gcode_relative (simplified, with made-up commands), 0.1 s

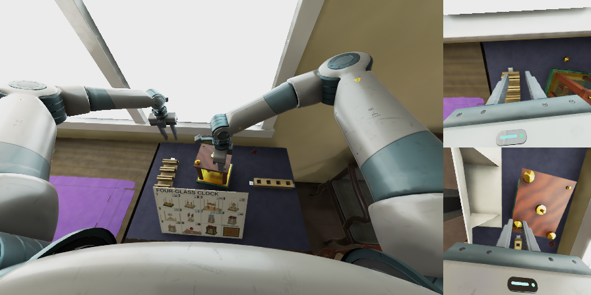R 469 28 1020, 0 0 -100, 100 -8 0, 25. L 656 332 977, 0 0 -100, 11 -99 0, 46. Base. Camera 130 7 1637, 58 4 -81, 7 -100 0

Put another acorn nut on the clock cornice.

T1 G91 G1 X-0.5 Y-2.3 Z0.8 A0.0 B0.0 C0.0 S14.6
